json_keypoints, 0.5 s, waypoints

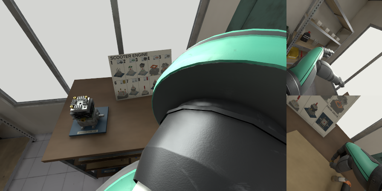R 90 -698 65, 1 -2 -100, 83 -56 1, 0, tips 15 34 124, 16 54 126, 6 45 63, -10 42 56, -22 42 51. L 402 387 520, 63 -77 -9, -78 -61 -14, 96, tips 15 12 123, 21 -106 124, 4 -106 125, -13 -107 122, -28 -104 102. Base. Head -54 48. Camera 47 -64 644, 39 -55 -74, -81 -58 0
{"right": {"points": [88.8, -696.5, 185.0, 81.4, -692.7, 64.9, 98.1, -704.0, 65.2], "thumb": [15.1, 34.4, 124.3], "index": [16.3, 54.3, 125.9], "middle": [6.2, 44.8, 63.3], "ring": [-10.0, 41.8, 56.3], "little": [-21.8, 41.8, 51.3]}, "left": {"points": [326.4, 479.8, 531.0, 356.7, 351.5, 511.3, 446.7, 422.7, 527.9], "thumb": [15.0, 12.0, 123.1], "index": [21.1, -105.6, 124.2], "middle": [4.0, -106.2, 125.3], "ring": [-12.6, -106.9, 121.5], "little": [-28.1, -104.4, 102.2]}, "base": [0.0, 0.0, 0.000], "head": [-0.948, 0.830]}

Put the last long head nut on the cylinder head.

{"right": {"points": [125.5, -651.3, 242.1, 126.6, -661.8, 122.1, 143.5, -672.1, 124.8], "thumb": [16.0, 46.1, 120.4], "index": [18.2, 43.3, 121.8], "middle": [6.2, 44.8, 63.0], "ring": [-10.6, 42.3, 56.0], "little": [-21.4, 41.5, 51.6]}, "left": {"points": [326.3, 479.9, 531.0, 356.7, 351.6, 511.3, 446.7, 422.8, 527.9]}}
